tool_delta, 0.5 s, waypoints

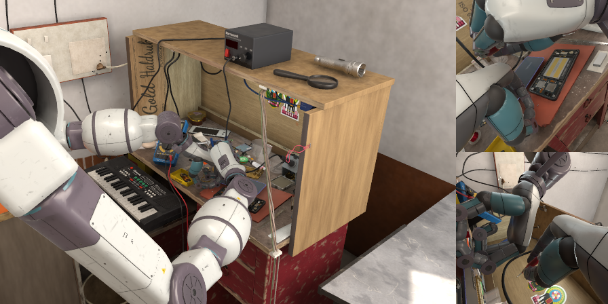R 34 704 1311, 32 29 90, -59 -68 42, 0, tips 21 43 153, 24 70 155, 9 56 79. L -43 822 1275, 4 99 -11, -95 0 -32, 0, tips 24 -50 133, 28 -66 135, 9 -55 85. Base. Camera 1592, 1 47 88, 100 -3 0

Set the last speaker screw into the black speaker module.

R500499499500500500500t501509498i502491497m500500500 L501500500t500498500i500502499m500500500 B500500500
